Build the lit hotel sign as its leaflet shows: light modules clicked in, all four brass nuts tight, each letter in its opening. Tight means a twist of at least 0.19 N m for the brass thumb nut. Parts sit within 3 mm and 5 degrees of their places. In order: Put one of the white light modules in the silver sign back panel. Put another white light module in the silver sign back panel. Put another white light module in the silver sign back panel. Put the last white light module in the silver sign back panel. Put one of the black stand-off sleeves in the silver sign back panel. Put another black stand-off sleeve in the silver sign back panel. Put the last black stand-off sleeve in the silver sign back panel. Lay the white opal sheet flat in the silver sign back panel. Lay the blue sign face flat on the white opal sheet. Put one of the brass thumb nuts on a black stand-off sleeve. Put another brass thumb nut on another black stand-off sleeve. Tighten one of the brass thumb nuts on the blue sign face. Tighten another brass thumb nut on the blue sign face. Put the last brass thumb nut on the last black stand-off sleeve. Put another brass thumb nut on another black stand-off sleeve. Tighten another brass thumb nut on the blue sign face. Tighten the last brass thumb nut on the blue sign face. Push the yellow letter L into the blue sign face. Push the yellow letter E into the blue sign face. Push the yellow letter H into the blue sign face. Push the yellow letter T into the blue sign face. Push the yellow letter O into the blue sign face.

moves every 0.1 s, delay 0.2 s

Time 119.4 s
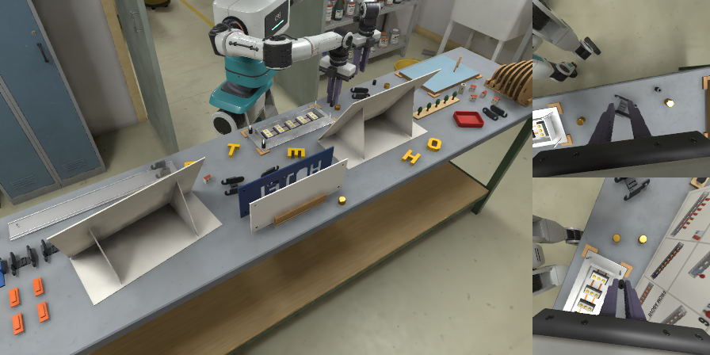C545 R566707562500600500577500436014e510629513 L602706622500600500586500550030e591630696

L500500500
hold
hold
hold
R500508500 L507500504500498500500
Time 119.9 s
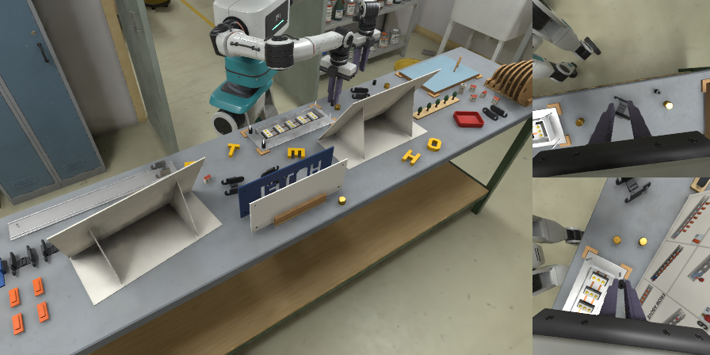C545 R566707563500600500577500436014e510629513 L602706623500600500586500551030e591630696

R500516500 L515500509500496500500
R500518500 L523500513500493500500
R500515501 L528500515500490500500
R500509501 L533502518500487500500
R500503500 L535504520500486500500
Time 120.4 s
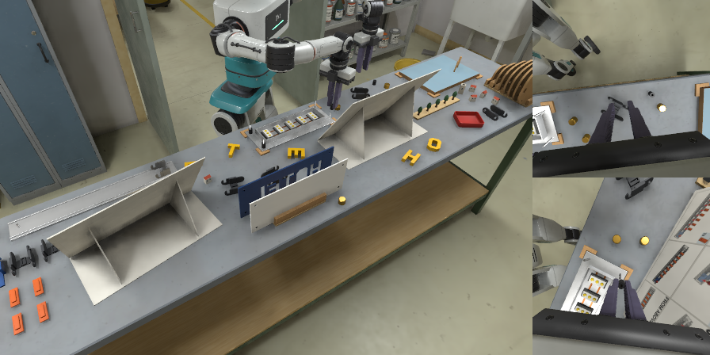C545 R566712563500600500577500437014e511632513 L608706626500600500583500556030e590631699

L533508518500487499500
L528512515500488499500
L519515510500491499500
L510515506500495499500
L504509502
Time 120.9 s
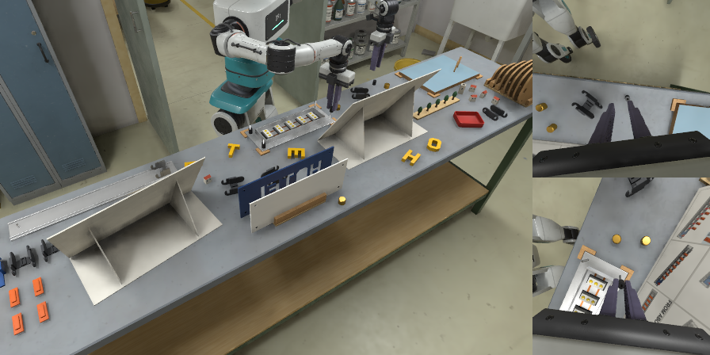C545 R566714563500600500577500437014e511633513 L625710636499600500567501574030e590634701

L501503500500499500500
hold
hold
R500503502 L500503500500507500500
R500506504 L500506500500514500500
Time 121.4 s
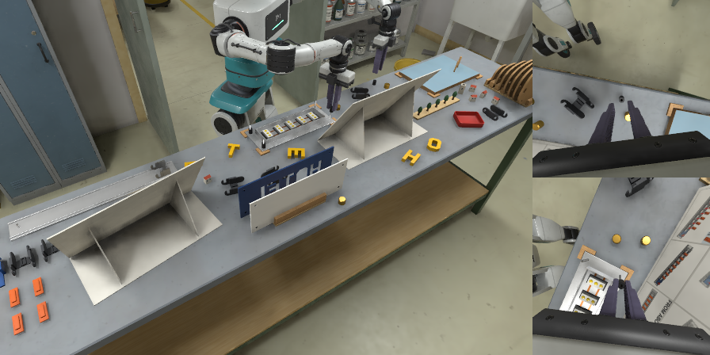C545 R566714563500600500577500437014e511633513 L628714637500600500563500578030e590636701

R500507503 L500510501500520500500
R500506501 L501513501500523499500e501504499
R500504500 L500521500500517499500e501504498
L500527500500508500500e502508496
L500526500e502512497
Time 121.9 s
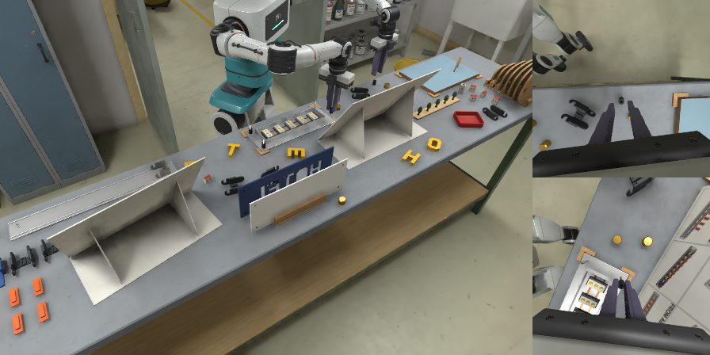C545 R566716564500600500577500437014e512634514 L628718637500600500582500557030e591638701

L500519500e501508498
L500511500e500504500
L500504500500500500470
hold
L500500500
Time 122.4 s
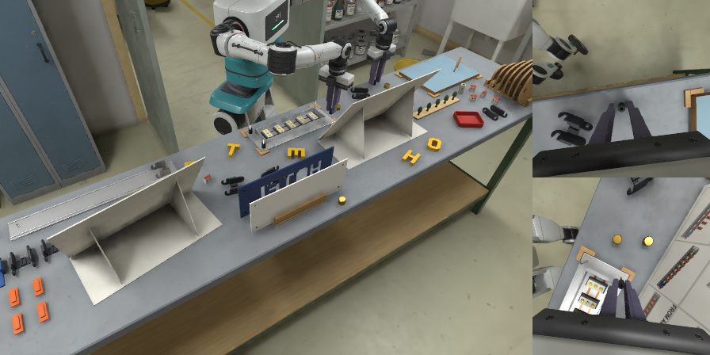C545 R566717564500600500577500437014e512634514 L628729637500600500586500551030e591642700

hold
hold
hold
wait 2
R501507500
R501514500
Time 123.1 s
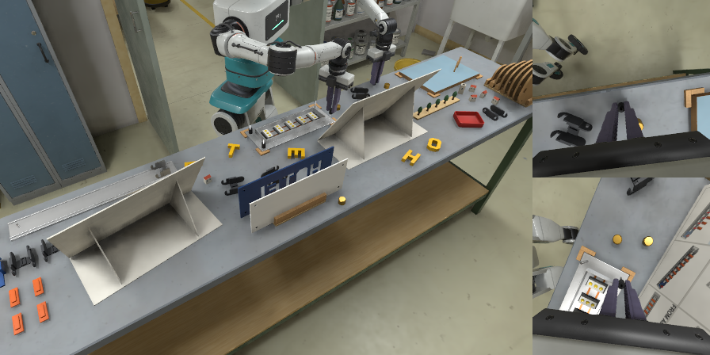C545 R566717564500600500577500437014e512634514 L628729637500600500586500551014e591642700

R501517500
R501517500
R501514500
R501510500500500500514
R501505500500500501510
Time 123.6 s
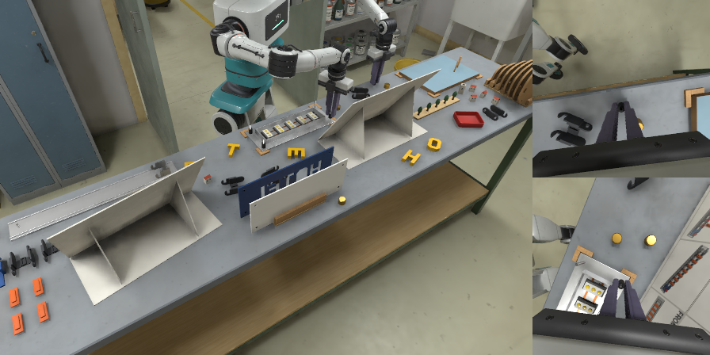C545 R566723564500600500577500436014e513638514 L628729637500600500586500551014e591642700

hold
hold
hold
hold
R499500500 L500499500
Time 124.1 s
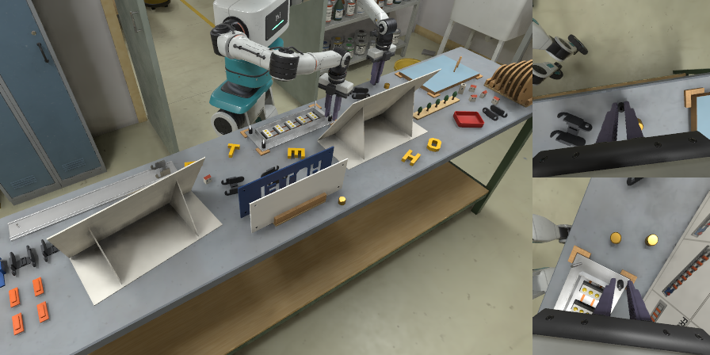C545 R567726564500600500577500437024e514639514 L628729637500600500586500551014e591642700

L500490500
L500479500
L499469499500501500500
R500499500 L495464496500503500500
R500490500 L480467486500509500500
R500478500 L465474477500514500500
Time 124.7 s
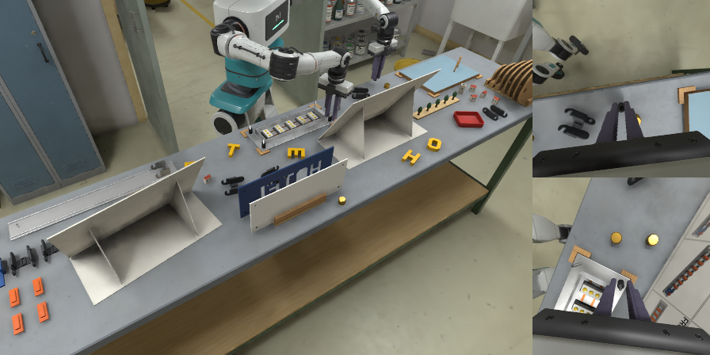C545 R567726564500600500577500437024e514639514 L628721637500600500586500551014e591639701

R499466498 L457481471501518500500
R498459495500500500512 L455486469501520501500e502488484
R494455484500502500500e483476492 L455490469500521501500
R490454471500503500500 L455492469500522501500
R487457461500503500500 L454494469500524501500
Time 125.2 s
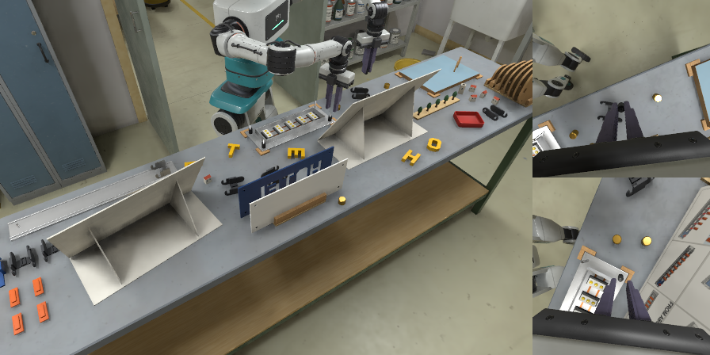C545 R566713563500600500577500436024e511633513 L610708625501600500597499526014e591632697

R484463455500504501500 L455495468500524501500
R483468451500504501500 L455496468499523501500
R483471449500504501500 L454497469499523501500
R482473447499505501500e466495488 L454499469500523500500
R481476446499505500500e467496490 L455501469500522500500
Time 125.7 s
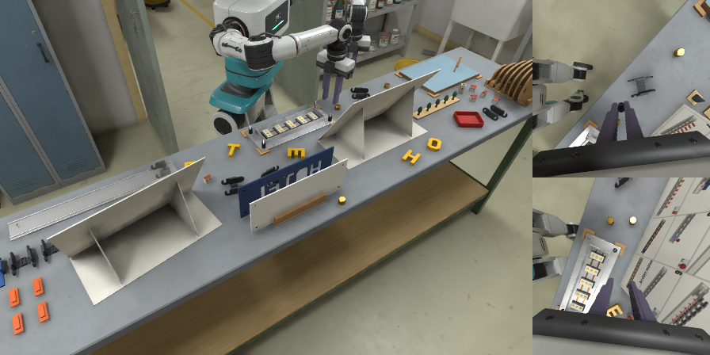C545 R559691542501600501573500432036e493625504 L586705608500600500598500483014e592629682

R481479445499505500500e470499492 L455504469500520501500
R481481445499505501500e474501494 L457507470500518501500
R481483444499505501500 L464511474499515500500
R481485443499505501500 L472515480499511500500
R481488443500505500500 L484518489499506501500
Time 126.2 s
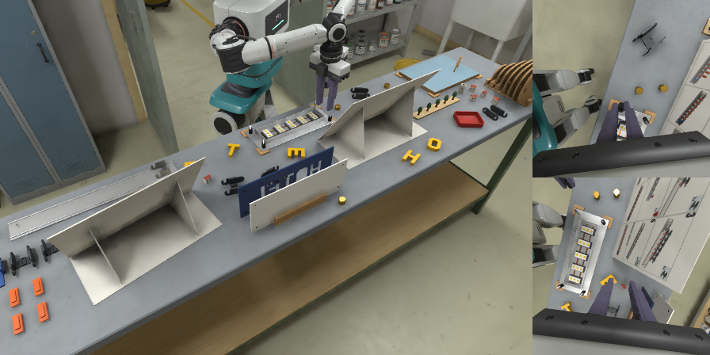C545 R549678513500600500566500425036e476624499 L561706591500600501584500446014e590629659

R481490443499505500500 L495518496
R481492443499505501500 L500512500e500503499
R481494442499505500500 L500504501500500500500
R480498441499504500500e501498500
R480503442499504500500e504497501
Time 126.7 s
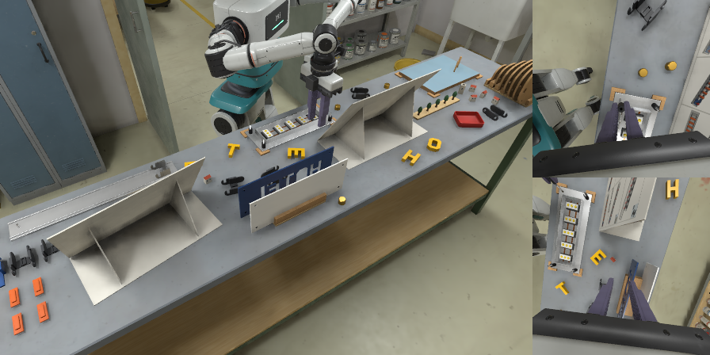C545 R538671481500600501559501419036e468626497 L553714586500600500578500437014e588633651

R482509443498504500500
R484516446498503501500
R488526459498503501500
R493532473
R496531487
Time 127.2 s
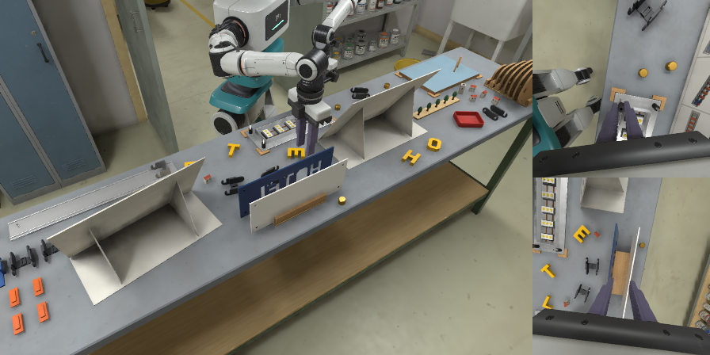C545 R527674451500600502553501415036e472626497 L553714586500600500578500437014e588632651

R499526496
R501515499
hold
hold
hold
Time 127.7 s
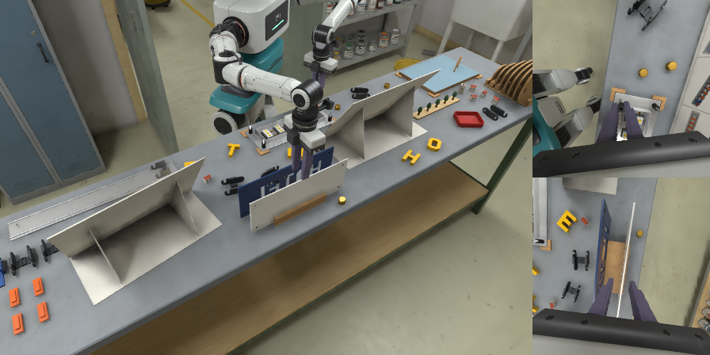C545 R525688444500600500551500414036e472632496 L553714586500600500578500437014e588632651

R499506497500501500500 L499502500
R498513494 L499505501
R499518495 L499508501
R500520497 L499508500
R499518499 L499507500
